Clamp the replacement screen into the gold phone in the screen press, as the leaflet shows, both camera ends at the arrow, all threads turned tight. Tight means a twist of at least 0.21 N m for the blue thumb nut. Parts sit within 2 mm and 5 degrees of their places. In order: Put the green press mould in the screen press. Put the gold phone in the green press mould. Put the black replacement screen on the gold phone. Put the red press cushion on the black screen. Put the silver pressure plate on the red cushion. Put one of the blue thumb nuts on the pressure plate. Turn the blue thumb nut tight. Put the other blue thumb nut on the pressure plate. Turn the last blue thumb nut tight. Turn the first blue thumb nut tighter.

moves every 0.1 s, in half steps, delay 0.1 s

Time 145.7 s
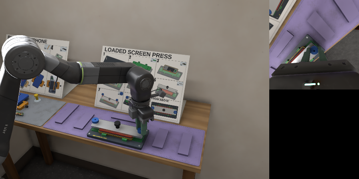C531 R502659426500600500529500404027e420564399

R494498500500606500500
R494498500500606500500
R494498500500606500500
R494498500500608500500
R494498500501608498500
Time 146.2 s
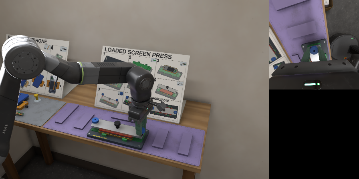C531 R502659426500600500434500425027e421564399

R496498502501606498500
R496498502501606498500
R496496502501606498500
R496496502501606498500
R496496502501606498500
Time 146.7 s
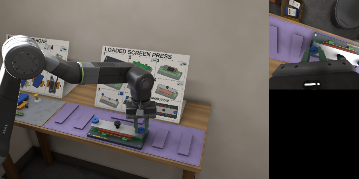C531 R502659426500600500401500516027e421564399

R497496500501600498511
R497496500500566500500
R497496500500520500500
R496496502501462498500
R496496502501416498500
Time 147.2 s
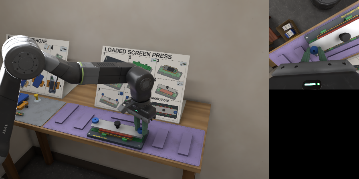C531 R502659426500600500424500565033e420564399

R497498500500396500500
R498500499500392500500
R498498499500394500500
R498498499500394500500
R498498499500394500500
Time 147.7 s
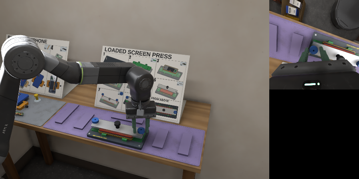C531 R502658426500600500401500483038e420564399

R497498500500394500500
R497498500501394498500
R497498500501392498500
R498498499498392499500
R498498499498394499500
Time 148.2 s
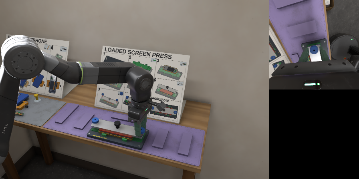C531 R502658426500600500472501404038e420564399

R497498500500394500500
R497498500500394500500
R498498499500394500500
R498498499500394500500
R497498500500394500500
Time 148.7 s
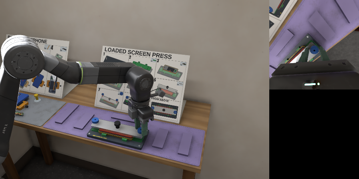C531 R502658426500600500567500425038e420564399

R497498500498394499500
R497498500498392499500
R497498500500392500500
R498498499500394500500
R498498499500394500500
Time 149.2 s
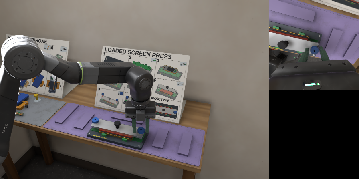C531 R502658427500600500598500518038e420564399

R497498500500394500500
R497498500501394498500
R497498500501394498500
R498498499500394500500
R498498499500394500500
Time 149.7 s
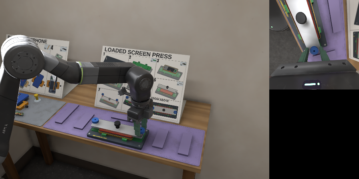C531 R502658426500600500537500593038e420564399

R498498499500400500462
R497498500500434500500
R497498500500472500500
hold
hold
